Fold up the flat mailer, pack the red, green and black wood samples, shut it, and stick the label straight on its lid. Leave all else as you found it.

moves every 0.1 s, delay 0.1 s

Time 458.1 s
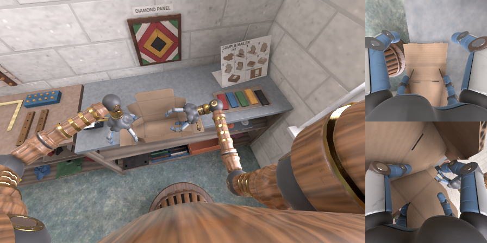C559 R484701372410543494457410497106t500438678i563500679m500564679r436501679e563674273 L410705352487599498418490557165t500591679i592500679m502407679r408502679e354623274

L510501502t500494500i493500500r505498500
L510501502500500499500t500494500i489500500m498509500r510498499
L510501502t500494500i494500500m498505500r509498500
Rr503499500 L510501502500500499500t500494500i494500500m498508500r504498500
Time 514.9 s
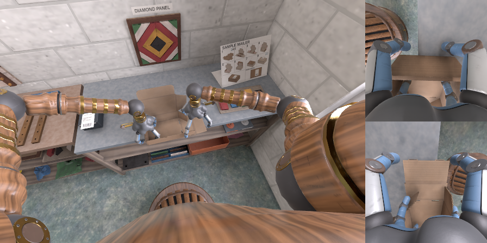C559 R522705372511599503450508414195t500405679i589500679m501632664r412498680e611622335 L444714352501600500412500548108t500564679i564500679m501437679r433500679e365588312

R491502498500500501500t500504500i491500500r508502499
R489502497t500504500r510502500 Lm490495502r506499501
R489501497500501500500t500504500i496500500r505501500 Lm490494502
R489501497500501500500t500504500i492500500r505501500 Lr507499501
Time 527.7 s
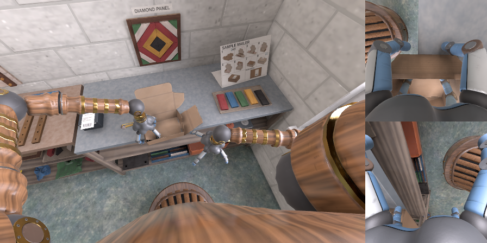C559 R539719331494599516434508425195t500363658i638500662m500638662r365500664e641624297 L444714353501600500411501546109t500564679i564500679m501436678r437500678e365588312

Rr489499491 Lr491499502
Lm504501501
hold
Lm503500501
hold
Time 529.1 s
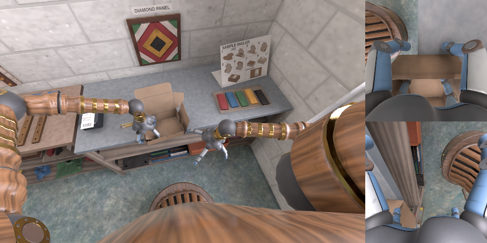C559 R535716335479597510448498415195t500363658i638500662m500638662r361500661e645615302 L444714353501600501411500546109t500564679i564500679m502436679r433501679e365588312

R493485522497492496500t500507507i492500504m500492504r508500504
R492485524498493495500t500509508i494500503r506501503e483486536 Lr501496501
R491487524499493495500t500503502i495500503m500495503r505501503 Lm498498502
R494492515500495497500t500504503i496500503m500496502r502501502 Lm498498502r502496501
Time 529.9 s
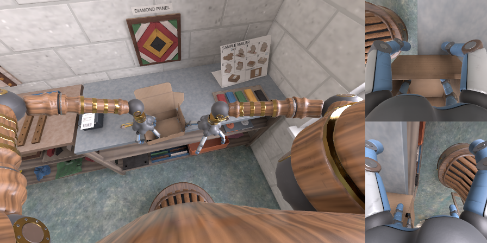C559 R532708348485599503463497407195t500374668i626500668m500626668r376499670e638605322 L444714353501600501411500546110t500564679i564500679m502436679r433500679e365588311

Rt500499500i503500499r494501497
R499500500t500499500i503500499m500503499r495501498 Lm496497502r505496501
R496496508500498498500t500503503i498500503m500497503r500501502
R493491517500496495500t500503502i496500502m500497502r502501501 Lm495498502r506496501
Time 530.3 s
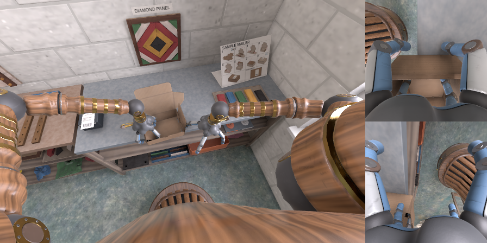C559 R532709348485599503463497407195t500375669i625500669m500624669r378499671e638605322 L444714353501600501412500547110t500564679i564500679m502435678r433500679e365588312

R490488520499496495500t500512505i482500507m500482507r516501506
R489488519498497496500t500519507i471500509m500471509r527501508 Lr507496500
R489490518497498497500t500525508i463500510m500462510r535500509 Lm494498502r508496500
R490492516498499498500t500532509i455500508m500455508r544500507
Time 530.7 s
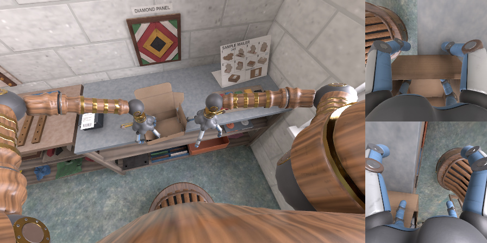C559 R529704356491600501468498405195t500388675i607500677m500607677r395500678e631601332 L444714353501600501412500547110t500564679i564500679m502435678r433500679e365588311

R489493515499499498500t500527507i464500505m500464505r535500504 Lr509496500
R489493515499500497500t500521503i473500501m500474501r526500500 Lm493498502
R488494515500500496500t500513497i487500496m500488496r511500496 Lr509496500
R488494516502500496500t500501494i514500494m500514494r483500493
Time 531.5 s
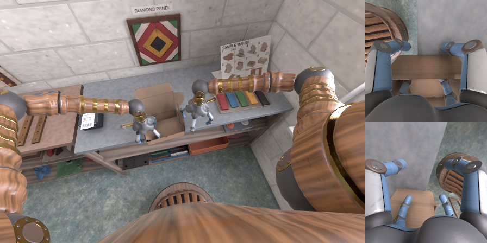C559 R520698370501600500469500405131t500424679i575500679m500575679r421500677e616596346 L444714352501600500412501547109t500564679i564500679m501436679r436498678e366588311

R491493507501502499500t500493500i507500500m500507500r489500499
R491494505500502501500t500500501i500500499m501500500r498501501
R491494503499503502500t500503500i497500500m500497500r503501501 Lr506500501
R491493501499504502500t500502500i499500500m500499500r504501502 Lm493496502
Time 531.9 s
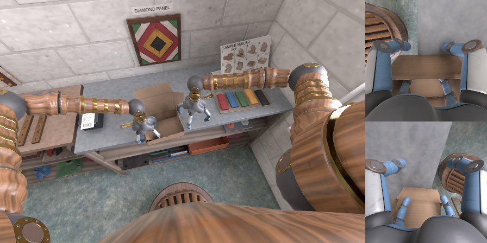C559 R516695373502600501465502406137t500422679i578500679m500578679r414499676e612595349 L444714352501600500412500547109t500564679i564500679m501436679r436498679e366588311

R490493499499504503500t500504500i495500500m500495500r510501502
R489493499499504504500t500507500i493500500m500493500r510501502 Lr505500501
R487493499498504505500t500511500i489500500m500489500r513501501 Lr505501501
R486494498498504506500t500504500i495500500m500495500r505501500 Lm493495502
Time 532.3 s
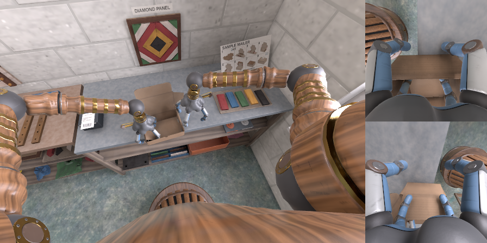C559 R512692374498600499459498409125t500428679i572500679m500573679r426499679e611597349 L444714352501600500412500548109t500564679i564500679m500436679r436499679e366588311

R486497497498503508500t500504500i495500500m500495500r505501500
R487500496497502510500t500503500i496500500m500496500r503501500 Lr505501501
R487503495496501512500t500510498i487500498m499488498r512501498 Lm492495502
R486507495496500513500t500501500i499500500m498500500r500501500 Lm492494502
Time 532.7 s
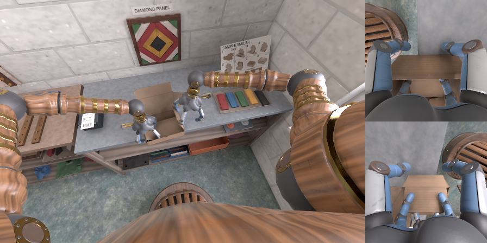C559 R506691373486599495455490411109t500435679i565500679m501564679r436499679e614601346 L444714352501600500412500548109t500564679i564500679m500436679r436499679e366588311

R485512495496500513500m498504500r496502500 Lr504502501
R484516494496500513500t500497501i504500501m497507501r493502502
R484516494497500509500m497508501r493503502
R485513494t500502500i498500500m499501501r499502501e493512498 Lm493493502
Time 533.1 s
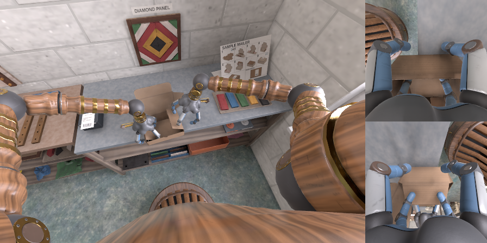C559 R499695371467594489459475412104t500437679i563500679m501561678r439499678e617611338 L444714352500600500412500548109t500564679i564500679m500436679r436499679e365588312

R485510495501500498500t500504499i494500499m500493499r505501499e486503509
R486509495502500493500t500511498i485500497m501482497r516500497
R489509496503500488500t500520495i473500493m501470493r528500493 Lm493492502
R492509497505500485500t500524494i468500490m500466490r534500490 Lr504502501
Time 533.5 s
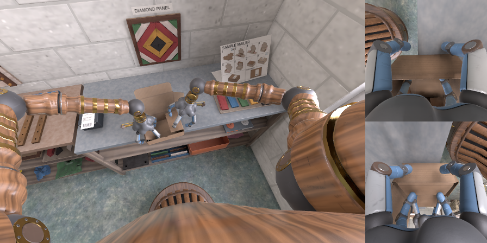C559 R493699369467594489459476412095t500442678i556500678m500557678r443500677e612614340 L444714353501600500412500548109t500564679i564500679m500436679r436499679e365588312

R496509499506500483500t500522493i471500490m500468489r532500489
R498509501506500482500t500489504i512502505m501513505r486499506 Lr504503501
R498509500506500481500t500482506i520503507m501527509r472498510 Lm493492502
R500508501506500482500t500480507i525504508m501533510r467498510
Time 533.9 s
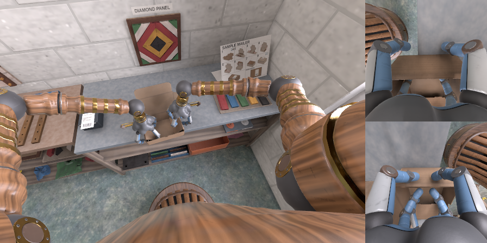C559 R492703369490599496455492411048t500462674i535497673m499529671r471501671e598609350 L444714352501600500412500548109t500564679i564500679m500436679r436499679e365588312

R501504501504500488500t500495502i511501502m501514503r479499504 Lr503503501
Rt500502500i500500499m500501500 Lm496495502
Rt500504499i496499499m501495499r498499500 Lr502503500
Rm501493498r509500498 Lm499498501
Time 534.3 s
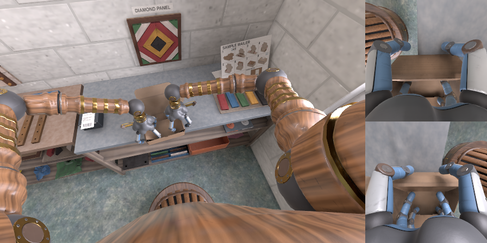C559 R493705369507600502455505411094t500445680i556501680m499559680r436500681e588606356 L445714352501600500412501548114t500564679i564500679m496431679r436499679e366588311

Ri498500500m501493499r511500498 Lm500499501
Rm501493499 Lm500501501r502503501
Rm501494499r506500499 Lm501501502
Rr506500499 Lm502502502
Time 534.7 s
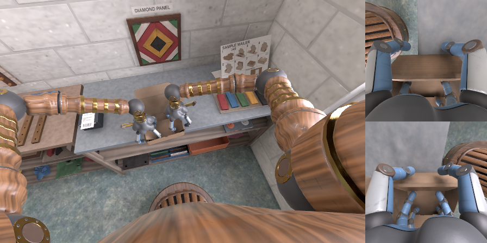C559 R493705369507600502455505411087t500447679i553500679m499554679r444500679e588606356 L445714352501600500412501547114t500564679i564500679m496431679r436500678e366588311

Rt500501500i499500500r504500499 Lm503503501
R501502500502500497500m501499500r502500500 Lm503504501r501503501
R502504500503500492500t500508498i488500497m501490497r511500497 Lm504504501
R501506500503500491500t500516495i477500493m501478493r522500493 Lm504505501
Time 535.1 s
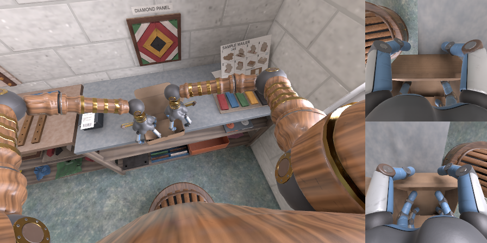C559 R493705369508600503455506411084t500448679i552500679m499552679r447500679e587606356 L445714352501600500412501547114t500564679i564500679m497431679r437500678e366588311

R500507500503500492500t500519494i474500491m501473491r527499491 Lm505505502r500502502
R503508501502500494500t500507498i489500497m501484496r515499496e483498505 Lm505506501
R505510502501500496500t500496501i501501501m502497500r502498500 Lm506507501r499502502
R506512502t500492502i506501502m502503502r496497502 Lm507508501
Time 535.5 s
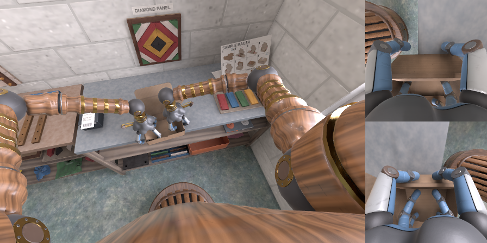C559 R493707369518598506456514411055t500463675i535499674m498539675r462503674e579605359 L445714353502600500412501547114t500564679i564500679m497431679r436500679e366588312

R507514501t500492502i508501502m503505502r493497503 Lm507509501
R508514501m504505503 Lm508509501
R507513502 Lm508510500r499502501
R507511502 Lm509510500r498502501
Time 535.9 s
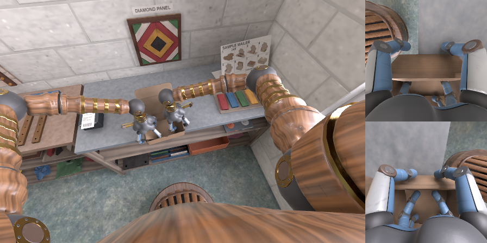C559 R493709369518598506456513411068t500455677i542500677m494542675r457505675e579606359 L445714353502600500411501546113t500564679i564500679m497432679r436500679e366588312

R507510501 Lm509511500
Rt500501500i499500500m505499501r501495501
R507510501501500498500t500502500i497500500m505498501r502495501
R507510502500500499500t500503500i496500499m505497501r503495501
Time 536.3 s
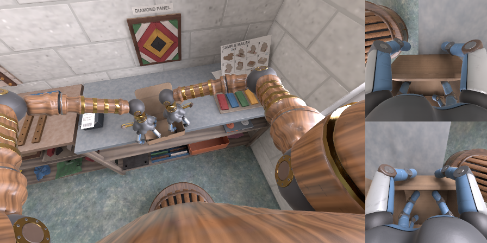C559 R493709370517598506456513411069t500454677i543500677m495543675r456505675e579606359 L445714353501600500412501547109t500564679i564500679m502436679r436500679e366588312

R508509502500500500500t500503499i496500498m505496500r504496500 Lr498502501
R508509502500501500500t500503499i496500498m505495500r505496500 Lm503505500
R508509502500501500500t500503499i496500499m505494500r506496500 Lm502505501r498502502
R508509502499500501500i496500499m505493499r507496499 Lm502504501
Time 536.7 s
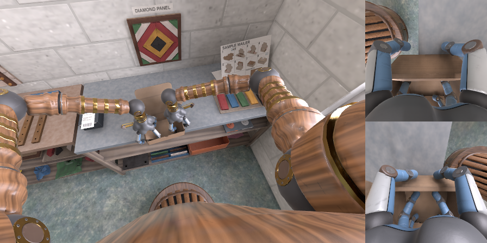C559 R493710370513599505455510411065t500458676i539500675m495543675r457504675e582607358 L445714353501600500412501547108t500564679i564500679m503437678r435500678e366588312

R508508502499500502500t500502499i496500499m504491499r508496499 Lm501504501
R508508501499500501500t500503499i496500499m504490498r509496498
R507508501499501501500t500503499i495501499m504489498r511496498 Lm501503501
R507508502499501501500t500503499i495501498m505488497r512496497 Lm500503501
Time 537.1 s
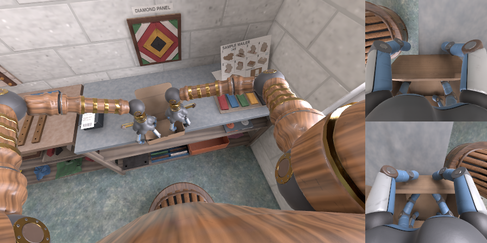C559 R493710370507600502455505411061t500461675i535499675m495542675r457504676e587608356 L445714353501600501412501547108t500564679i564500679m502437678r435500679e366588312

R508507502499500502500i494501498m504487497r513496497
R508507502500500502500t500502499i494501497m504486496r514496496 Lm500502501
R507507501500500501500t500503499i493501497m504485495r515496495 Lm499502501
R507507502499500501500t500503499i493501497m505484494r516497494
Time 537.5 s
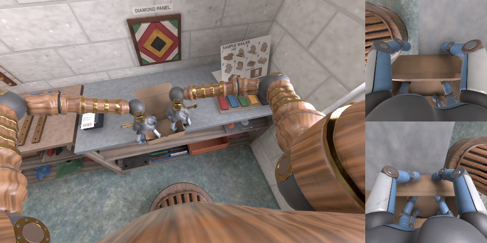C559 R494710370500600500455500411058t500464674i533499674m495542676r457503676e592610354 L445714353501600501412501547108t500564679i564500679m502437678r435500679e366588312

R507506502499501502500t500503499i493501497m505483494r518497494 Lm499501502
R507506502499501502500t500503499i492501497m505482493r519497493 Lm498501502
R507506502499500502500t500503499i492501497m505481493r519497493
Rt500503498i491502496m505480492r520496492
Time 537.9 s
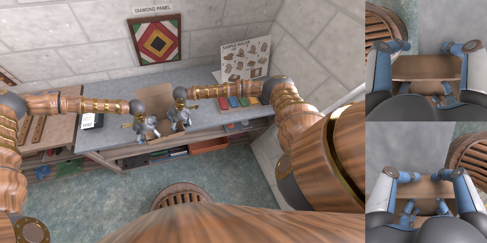C559 R494711369494600498455496411055t500466674i531498672m495541676r458504676e596611351 L445714353501600501412501547108t500564679i564500679m502437679r435500679e366588312

Rt500504498i491502496 Lm498500501
Ri491502496m505479491r521495491
Rt500504498i490502496m505478491r522495491 Lm497499501
Rt500505498i489502495m505477490r523495490 Lm497499502
R505504502i488502495m505477490r523495490 Lr499503501
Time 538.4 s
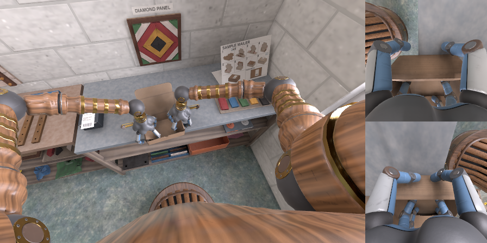C559 R494711369492600497455494411051t500468673i530498672m494539675r461505675e597611350 L445714353501600501412500547109t500564679i564500679m501436678r435500679e366588312

Rt500506497i487502494m506476489r523495489 Lm497499502
Rt500507497i486502493r524494489
Rt500508496i485502492m506475488r524494488 Lm496499502
Ri484502492m506475487r524494488 Lm496498502
Rt500509496i483503492m506474487r525494488
Rt500509495i483503491m507474487r525493488
Rt500510495i482503490r526493487
Rm508474487 Lr500504502
Lm496497502
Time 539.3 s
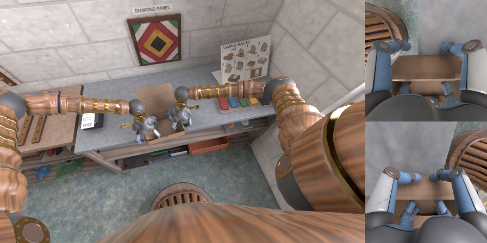C559 R494711369492600497455494411045t500469672i528496671m492534674r465507674e597612350 L445714352501600500412500547109t500564679i564500679m501436679r434500679e366588312

hold
hold
Lr501504501
Lm495497502
Lm495496502
hold
hold
hold
hold
Lm495495502
Lr502504501
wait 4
Lm494495502
Lm494494502
Lr503505501
hold
hold
R501500500500500499500t500507496i486504492m504479489r521496489
R498496499500500501500t500497501i500504500m504493497r507496497
R497494499500500501500t500486505i516504506m504511504r489496504 Lr503505502
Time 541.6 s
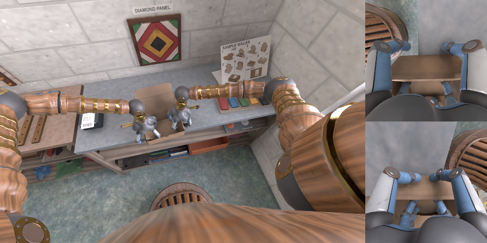C559 R494711369492600497455494411044t500469673i528496671m491532673r467508673e597612350 L445714352501600500412500548109t500564679i564500679m500436679r435500679e366588312

R497492499500500501500t500483506i522504507m505520507r481495507 Lm494494502
R498492498499500502500t500484505i522505506m505522507r479495507
R499493499499500504500t500493502i511502503m506513503r484494504
R499493499498500506500t500499500i503501500m504503500r490493502 Lm497497502
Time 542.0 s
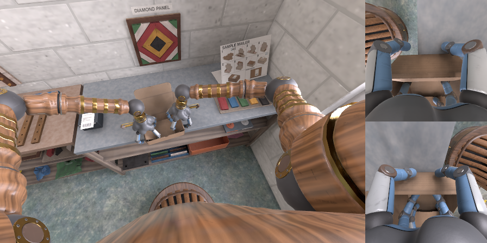C559 R492708369488599496455491411077t500451679i548499678m496548679r452504678e599611349 L445714352501600500412501548112t500564679i564500679m498433679r436501679e366588312

R500493499497500508500r497495500 Lm498498502r501503501
R501492499497500510500m502498499r504500499 Lm499499502
R502491498497500511500m502498500r506502499 Lm500500501
R502490496496500512500e521505484
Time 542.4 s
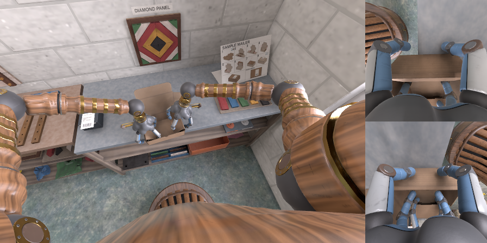C559 R492705368477597493456483412082t500450679i551501679m500552679r445498680e606613345 L445714352501600500412501548113t500564679i564500679m497432679r436501679e365588311

R503490494496500512500m501498500 Lm501501501r500503501
R505491490495500512500i499500501 Lm501502501
R507491485494500512500 Lm502502501
R509493482495500511500i498501500m499500500 Lm502503501r499502501
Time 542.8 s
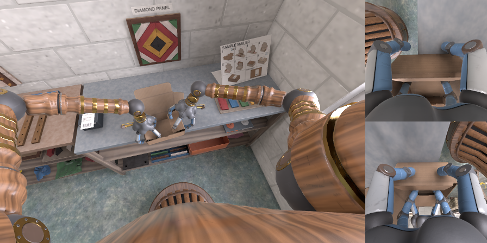C559 R493700366460591487461470413081t500449679i551499679m501550679r449500679e616616336 L445714352501600500412501547113t500564679i564500679m498432679r437501679e365588311

R509495480497500509500
R508498478501500506500 Lm503504501
R507501480505499505500 Lr498501501
R505505486512495507500 Lm503505501
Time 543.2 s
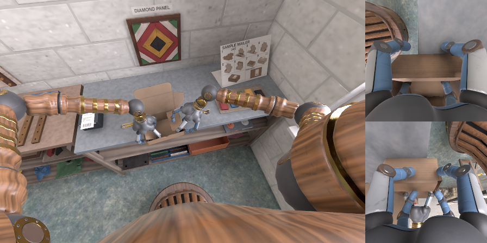C559 R497698357448584484465462414081t500449679i550500679m500550679r449500679e626620324 L445714352501600500412501547113t500564679i564500679m498433679r437501679e365588311

R504507495518491510500 Lm504505501
R505509501521487513500i501500500 Lm504506501r497501501
R504509505520486515500e515497481
R502506505512492510500t500501500e509493494 Lm505506501
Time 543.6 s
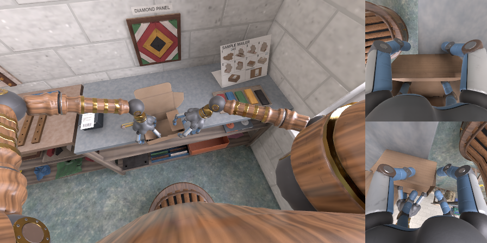C559 R499700355437578497482481404080t500450679i550500679m500550679r449500679e634624311 L445714353501600500412501547112t500564679i564500679m498433679r436501679e365588312

Lm505507501r497500501
Lm505507501
Lm505507501r496500502
R498500500500499500500 Lm506508501
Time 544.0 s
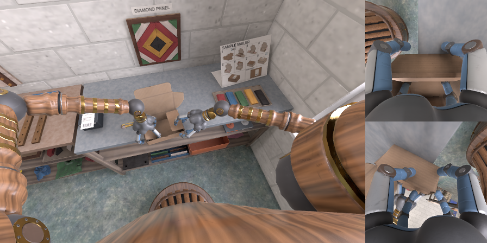C559 R500702357430572500490490401079t500451679i551500679m500550679r449500679e636622309 L445714352501600500411501547112t500564679i564500679m499433679r437501678e365588312

R498500504501496500500 Lr496500502
R497500507502494499500t500499500 Lm506509500r495499502
R494500506501498497500
R493500503500503494500 Lm506509500
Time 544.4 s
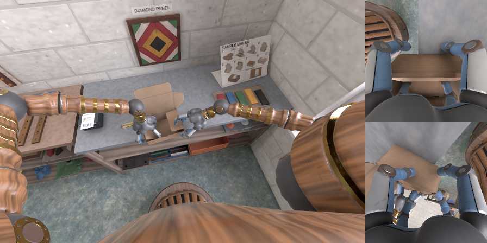C559 R499702358431572498494492401080t500451679i551500679m500550679r449500679e635621312 L445714353501600500411501546112t500564679i564500679m499433679r437501678e365588312

R492499498499507490500t500499500 Lm506510500r494498502
R491500496498510487500
R492501495496511485500 Lr493499502
R492501496494511485500
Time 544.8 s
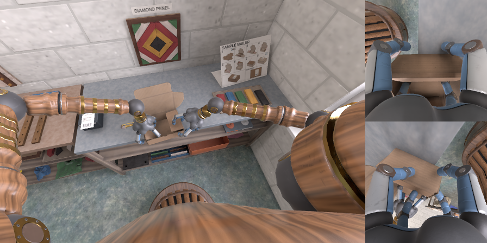C559 R497702359441581502484491402083t500449679i551500679m501551679r449500679e631621317 L444714353501600500411501546109t500564679i564500679m501436679r436500678e365588312

R493502496493510485500 Lr494499502
R493502496493509485500
R494503497494507485500m499498499 Lm502505501
R495503498495504487500t500502500m498498499 Lr493499502
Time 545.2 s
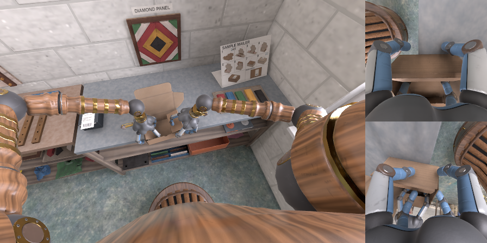C559 R496703357461592501467487407083t500449679i551500679m501551679r449500679e621623326 L445714352501600500411500546108t500564679i564500679m502437678r436500678e365588312

R497502499497502492500r501499499 Lm501504501
hold
R499501500500500499500m498499500 Lm501503501r493498502
Rt500503500 Lm500503501
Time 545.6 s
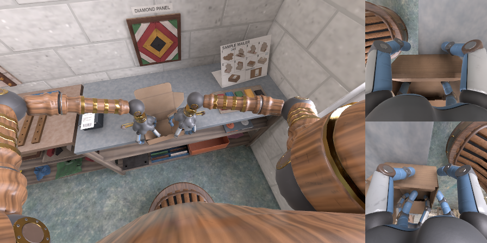C559 R495704356472596498462487408082t500449679i551500679m500550678r449500679e615622333 L445714352501600500411501546108t500564679i564500679m502437678r436500678e366588312

Rt500502500i499500500m499500500r500499500
R500501499500500498500t500506498i491500497m500492498r508500498 Lm500502501
R500502498499500496500t500513496i481500494m500482495r518500495 Lm500502502
R500503497498500494500t500522492i470500488m500469488r531500488
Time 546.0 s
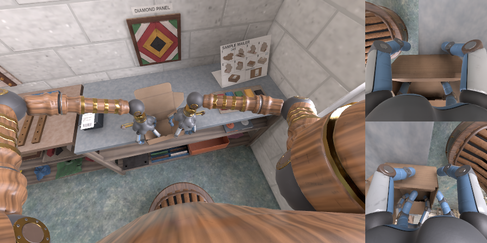C559 R495704356473596498462488408080t500450679i548500678m500550678r451500678e614621334 L444714352501600500411500546108t500564679i564500679m501437678r435500678e365588312

R500502498498500492500t500529488i466500483m499462482r534500484 Lm499501502r493499503
R498501499498500491500r521500491
R497501499498500491500t500524489i473502486m498471486r511499497
R497501498498500491500t500519492i478503490m497479491r505496501 Lm499499501r492497502
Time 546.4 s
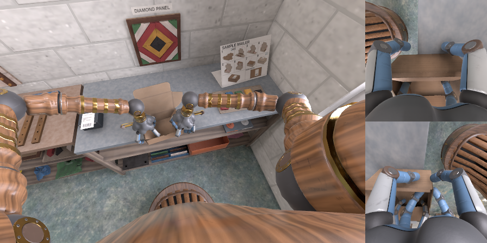C559 R497706355484599496461490409044t500465674i528498672m503529672r479502667e608620339 L444714353500600500411500546107t500564679i564500679m501438679r436501679e365588312

R497503499498500491500t500518492i480501491r506495499
R497504500498500491500t500518491i483498491r508493497 Lm499498501r492496502
R497506500498500491500t500518491r510492495
R497507499498500491500t500518490i483499490 Lm498498501r491497502
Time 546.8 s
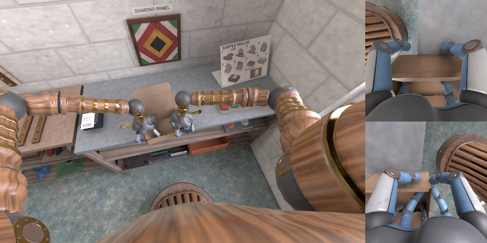C559 R498706355497600493459493409035t500468674i522501671m503523670r478504670e600618345 L444714353500600500411500545108t500564679i564500679m501437679r436501679e365588312

R498508499499499492500t500516492i482499489m497483490r516496490 Lm498498501
R499509499499499493500 Lm498497501
R500510499498499494500 Lr491497502
R501510499498499495500
